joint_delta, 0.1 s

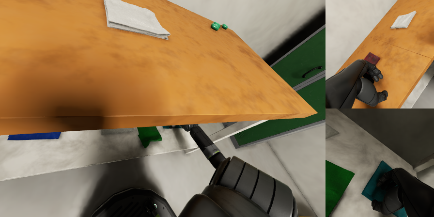R joints -2 37 23 89 41 -38 12, 392 -563 305, -1 7 -100, 88 -48 -4, 35, tips 15 22 124, 21 72 125, 4 72 125, -12 72 121, -28 75 109. L joints 139 34 -39 78 93 -116 5, 559 200 1011, 0 1 -100, -67 74 0, 32, tips 15 -23 124, 21 -70 125, 4 -70 125, -12 -71 122, -27 -73 109. Torso joints 10. Head -45 33. Camera 306 -64 1011, 24 -59 -77, -61 -71 35

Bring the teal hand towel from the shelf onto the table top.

R535538486406538538460501t500500500i500501500m500500500r500500501l500500500 L500500500500500500500501t500500501i500499500m500500500r500500500l500500500
